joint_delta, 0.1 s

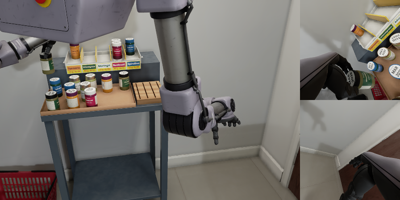R joints 3 6 72 165 28 -166, 513 -245 741, 18 -20 -96, 98 -6 20, 96, tips 15 -12 123, 26 105 124, 5 106 125, -16 106 122, -40 102 103. L joints -13 34 125 -11 -108 47, 313 500 1021, -33 27 -90, -64 -77 0, 43, tips 15 -17 124, 23 -76 125, 5 -74 125, -12 -42 56, -28 -39 51. Torso joints 560. Base. Camera -425 -476 1365, 76 46 -45, 51 -86 -2

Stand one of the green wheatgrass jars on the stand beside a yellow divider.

R500500500499500500500 L499557532561524471485t501483497i499508499m500507498r500500500l500499499 B500500500
